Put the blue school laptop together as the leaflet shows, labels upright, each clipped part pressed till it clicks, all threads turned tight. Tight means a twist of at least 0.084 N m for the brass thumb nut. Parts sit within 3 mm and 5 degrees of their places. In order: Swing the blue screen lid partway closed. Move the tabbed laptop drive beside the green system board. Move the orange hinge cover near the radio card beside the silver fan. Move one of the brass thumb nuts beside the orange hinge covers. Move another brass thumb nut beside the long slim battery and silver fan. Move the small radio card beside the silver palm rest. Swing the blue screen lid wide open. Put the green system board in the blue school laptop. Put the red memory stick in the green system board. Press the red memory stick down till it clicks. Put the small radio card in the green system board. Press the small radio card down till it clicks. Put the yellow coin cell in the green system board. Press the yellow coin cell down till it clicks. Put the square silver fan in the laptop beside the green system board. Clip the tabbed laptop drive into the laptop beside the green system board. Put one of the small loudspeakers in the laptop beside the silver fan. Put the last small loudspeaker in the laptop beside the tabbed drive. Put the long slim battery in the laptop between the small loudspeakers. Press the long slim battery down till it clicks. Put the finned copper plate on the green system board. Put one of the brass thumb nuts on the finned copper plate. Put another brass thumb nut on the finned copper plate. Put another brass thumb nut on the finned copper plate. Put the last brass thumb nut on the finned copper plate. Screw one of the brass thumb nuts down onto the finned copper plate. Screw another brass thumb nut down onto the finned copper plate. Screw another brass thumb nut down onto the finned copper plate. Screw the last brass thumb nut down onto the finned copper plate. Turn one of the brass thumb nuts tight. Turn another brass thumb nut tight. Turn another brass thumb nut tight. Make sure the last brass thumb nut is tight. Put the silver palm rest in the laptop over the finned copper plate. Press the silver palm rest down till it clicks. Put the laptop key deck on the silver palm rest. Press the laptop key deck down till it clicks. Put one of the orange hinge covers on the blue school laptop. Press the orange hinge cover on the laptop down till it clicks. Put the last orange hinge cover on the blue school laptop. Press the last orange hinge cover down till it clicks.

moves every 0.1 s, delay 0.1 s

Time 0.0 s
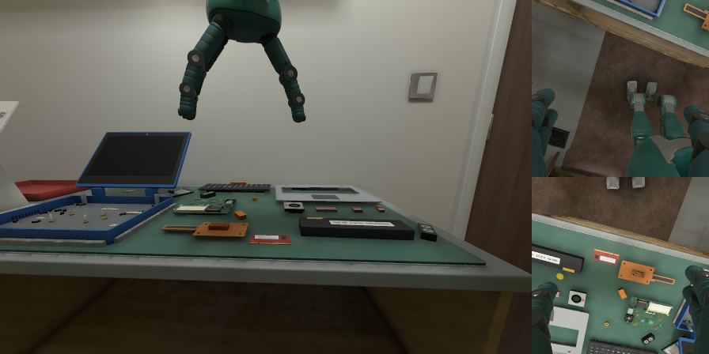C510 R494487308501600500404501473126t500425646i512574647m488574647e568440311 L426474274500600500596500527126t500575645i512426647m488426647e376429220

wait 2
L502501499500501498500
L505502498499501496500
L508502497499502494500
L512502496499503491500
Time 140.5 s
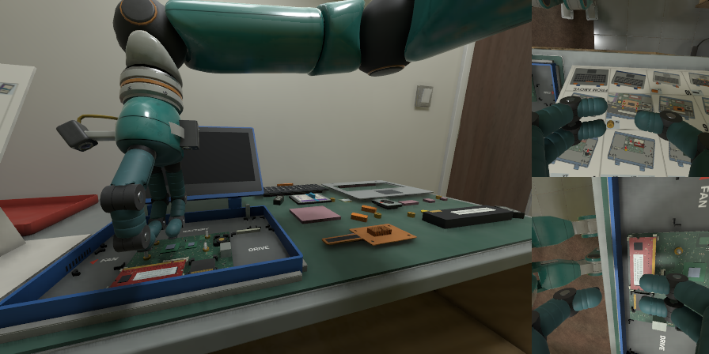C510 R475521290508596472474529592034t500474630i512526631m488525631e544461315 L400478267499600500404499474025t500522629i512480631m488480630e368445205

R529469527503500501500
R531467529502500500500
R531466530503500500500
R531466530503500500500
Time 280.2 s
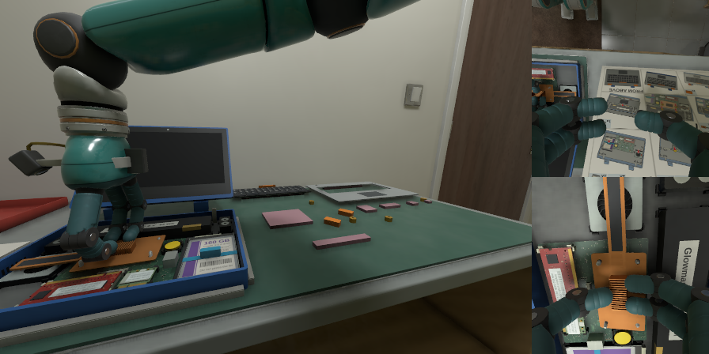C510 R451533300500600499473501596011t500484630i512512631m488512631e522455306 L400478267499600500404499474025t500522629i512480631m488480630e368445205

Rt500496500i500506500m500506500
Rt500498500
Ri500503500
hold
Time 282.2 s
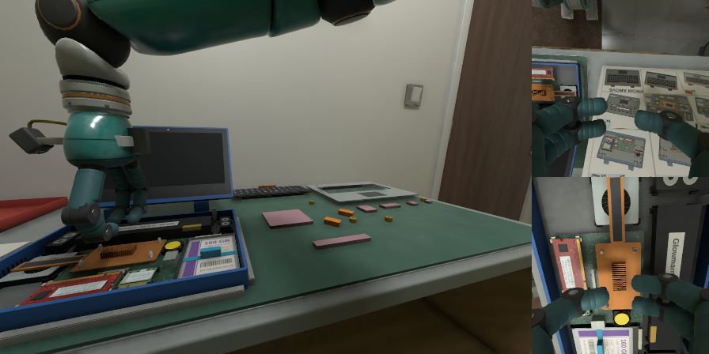C510 R454527301500600499471501596019t500481630i512518630m488518630e526450307 L400478267500600500404499474025t500522629i512480631m488480630e369445205

R539501513500495500500e538497513
R546500515500494500500e545494512
R549499517500493500500e547493509
R551501517499493500500
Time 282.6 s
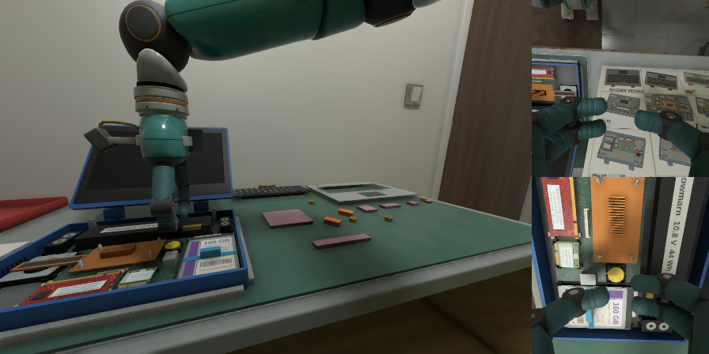C510 R470527306500600499464501593019t500481630i512517631m488517630e539448311 L400478267500600500404499474025t500522629i512480631m488480630e368445205

R551500516500494500500
R551502516500494499500
R550501517500493499500
R551501517500493499500e547499494
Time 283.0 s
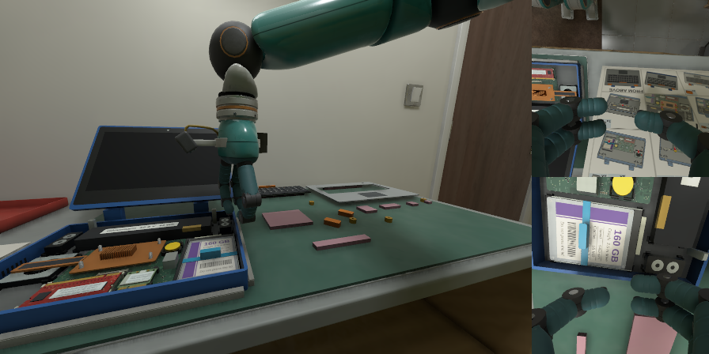C510 R493527314500600499455501589019t500481630i512517631m488517630e562448314 L400478267500600500404499474025t500522629i512480631m488480630e368445205

R551500516500494499500e546496490
R551500516500494500500e544498487
R550500517500493500500
R551502516500493499500
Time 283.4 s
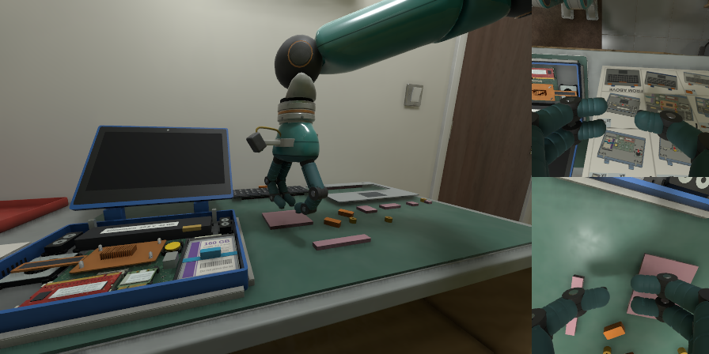C510 R517528322499600499445501583019t500481630i512517631m488517630e588448308 L400478267500600500404499474025t500522629i512480631m488480630e368445205

R551501517500493499500
R549501516500494499500
R545501515500495500500
R532506510500496500500e518499487
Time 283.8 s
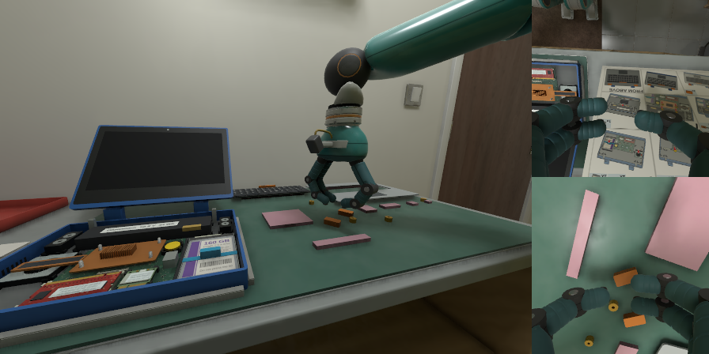C510 R536528329500600499438501578019t500481630i512517631m488517630e601449302 L400478267500600500404499474025t500522629i512480631m488480630e368445205

R516512505e507500495
R505510503501499499500e501502500
R501504501e499501501
Re501502500
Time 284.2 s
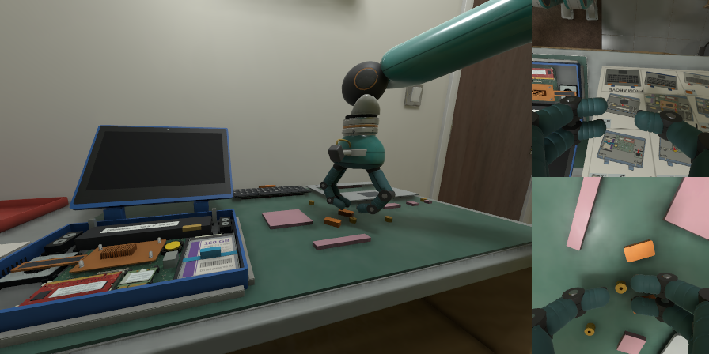C510 R543532331500600499435501576019t500481630i512517631m488517630e606449298 L400478267499600500404499474025t500522629i512480631m488480630e368445205

hold
hold
hold
R501502500
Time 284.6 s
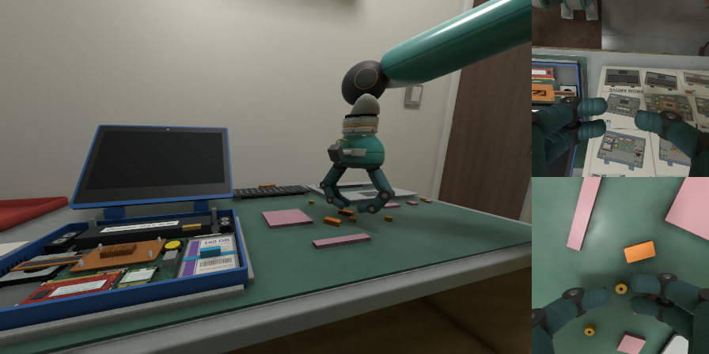C510 R543531331500600500436500576019t500481630i512517631m488517630e606450298 L400478267499600500404499474025t500522629i512480631m488480630e368445205

R501504500
R502505500
R502505500
R502505500
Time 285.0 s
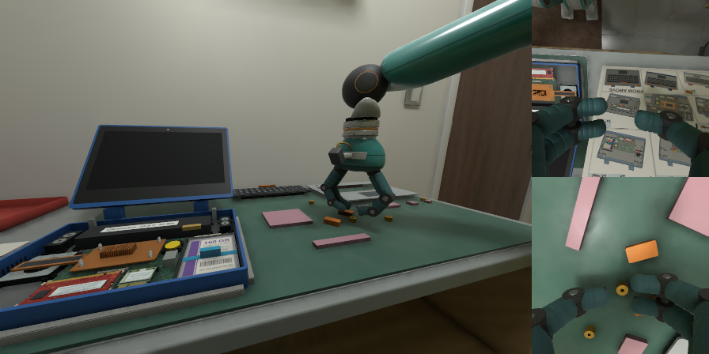C510 R543533331500600499436501576019t500481630i512517631m488517630e606450299 L400478267499600500404499474025t500522629i512480631m488480630e368445205

R501505500
R501505500
R501505500
R500505500
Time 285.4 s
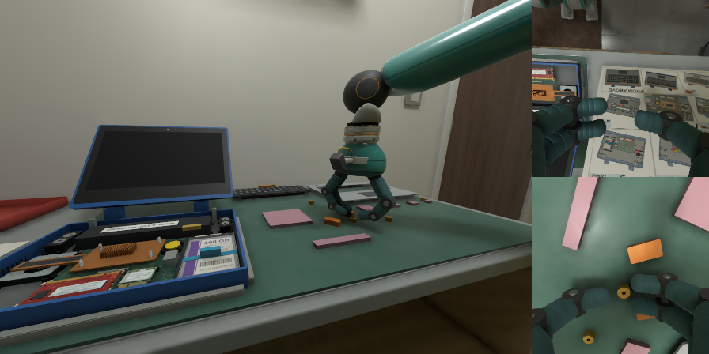C510 R544535331500600499436500576019t500481630i512517631m488517630e606451299 L400478267499600500404499474025t500522629i512480631m488480630e368445205

R500505500
R500505500
R500505500
R500506500
